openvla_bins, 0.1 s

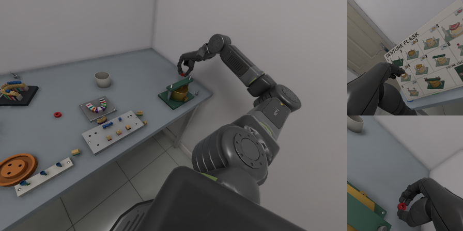R 51 -225 688, -24 60 76, -74 -62 26, 14, tips 15 32 124, 24 60 125, 7 62 126, -10 41 60, -22 40 55. L -472 276 -54, -49 41 77, 72 69 8, 96, tips 15 12 123, 21 -106 124, 4 -106 125, -13 -107 122, -28 -104 102. Base. Head -60 43. Camera 1201, 21 -63 -75

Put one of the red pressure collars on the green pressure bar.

134 123 112 127 130 131 1 128 128 128 128 128 128 128 128 128 128 128 128 128 128 128 128 128 128 128 128 128 255 128 128 128 128 128 128 128 128 128 128 128 128 128 128 128 128 128 128 128 128
